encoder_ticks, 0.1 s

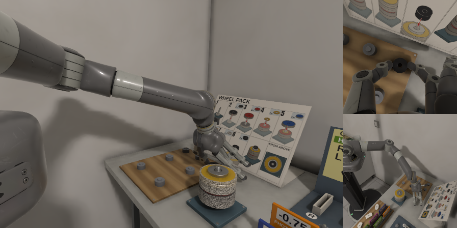R joints -28 98 -75 90 101 67 19, 733 -225 26, 42 -16 -89, -35 -94 0, 38, tips 0 -31 176, 30 119 162, 0 30 179, -30 124 158. Torso joints 911. Base. Camera 10 -256 374, 94 26 -21, 27 -96 1
1734,3159,1192,3071,3201,2811,2265,38,0,-31,176,30,119,162,0,30,179,-30,124,158,911,0,0,2048

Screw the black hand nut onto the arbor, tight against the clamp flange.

1733,3160,1192,3071,3201,2811,2265,23,0,-25,174,30,121,159,0,20,176,-30,121,160,911,0,0,2048
